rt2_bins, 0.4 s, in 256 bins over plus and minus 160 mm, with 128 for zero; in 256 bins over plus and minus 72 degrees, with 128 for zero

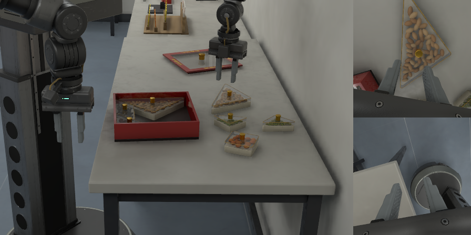R 425 -323 112, 0 0 -100, -81 -59 0, 38. L 444 314 94, -1 0 -100, 97 24 -1, 38. Base. Camera 1353 -1123 691, -56 73 -40, 79 62 2

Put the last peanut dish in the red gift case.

0 128 128 128 128 128 128 167 133 137 127 129 128 132 168 128 128 128
